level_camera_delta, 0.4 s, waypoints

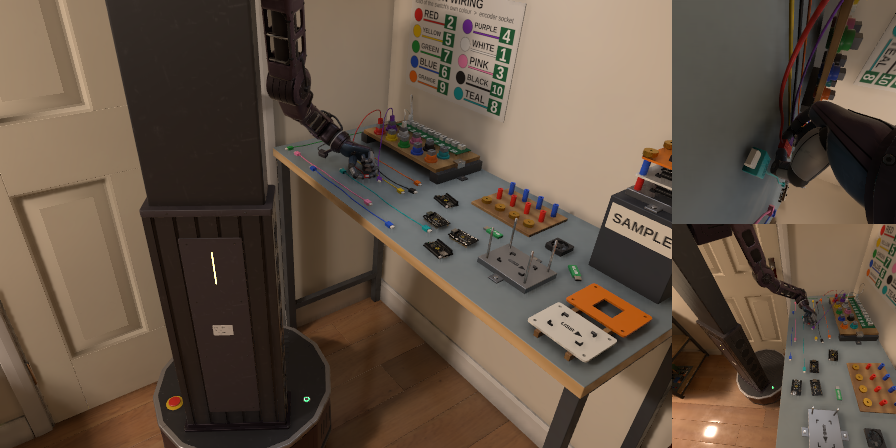R 92 643 1268, 22 60 -77, 96 0 28, 3, tips 14 27 90, 15 48 90, 6 37 53, -8 36 47, -18 35 43. Base. Camera 1446, 0 53 85, 100 -1 0

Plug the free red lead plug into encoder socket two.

R500503491499500500497t501508497i501493496m500500500r500500500l500500500 B500500500
